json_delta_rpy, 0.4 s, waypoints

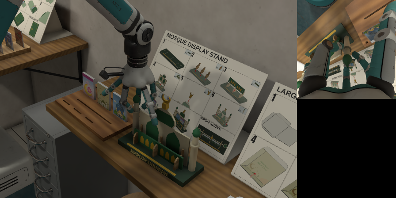R 580 17 130, 1 0 -100, 100 6 1, 32, tips 0 -24 147, 110 -35 132, 14 20 146, -14 19 146, -112 -36 130. Base. Camera -108 -725 811, 59 59 -54, 73 -69 4

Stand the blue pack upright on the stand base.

{"arm": {"position": {"x": 0.1, "y": -0.1, "z": 10.3}, "grip": 0.21, "thumb": {"thumb_x": 0.0, "thumb_y": 0.2, "thumb_z": -0.2}, "index": {"index_x": 3.7, "index_y": -1.3, "index_z": -3.9}, "middle": {"middle_x": 0.0, "middle_y": 0.2, "middle_z": -0.1}, "ring": {"ring_x": 0.5, "ring_y": -0.8, "ring_z": 0.2}, "little": {"little_x": -1.0, "little_y": 0.0, "little_z": -1.0}}, "base": {"forward": -0.1, "left": -0.1, "turn_left": 0.0}}
